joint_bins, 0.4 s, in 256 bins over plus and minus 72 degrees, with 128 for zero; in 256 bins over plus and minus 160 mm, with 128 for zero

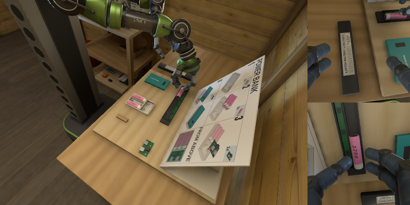R joints -31 25 56 -29 -49 -134, 598 46 78, 0 -1 -100, -100 4 0, 18, tips 0 -18 146, 12 17 146, -12 16 147. L joints 17 -20 103 58 -77 33, 457 190 119, 69 -14 -71, -21 -98 0, 80, tips 0 49 145, 12 -48 146, -12 -48 147. Torso joints 820. Base. Camera 695 -467 555, -25 58 -77, 87 48 8

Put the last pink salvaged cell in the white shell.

128 129 126 129 129 127 36 128 128 128 128 128 128 128 128 128 128 128 128 128 128 128 162 128 128 128 128 128 128 128 128 128 128 128 128 128
